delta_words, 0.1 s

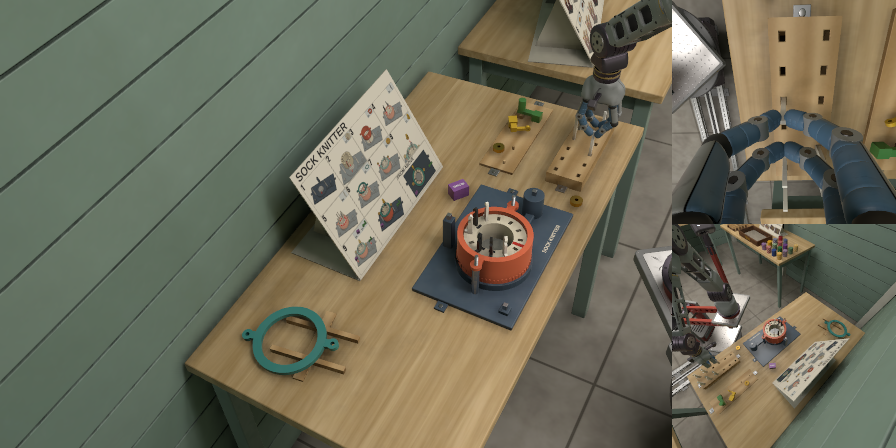R 509 1228 1431, 0 100 0, -85 0 52, 1, tips 19 -9 146, 18 8 146, -18 5 146, -18 -5 146. Camera 1335, -7 72 69, 99 10 0

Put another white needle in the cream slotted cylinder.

R up 2 close 1t500523487i500468480m500469479r500530479
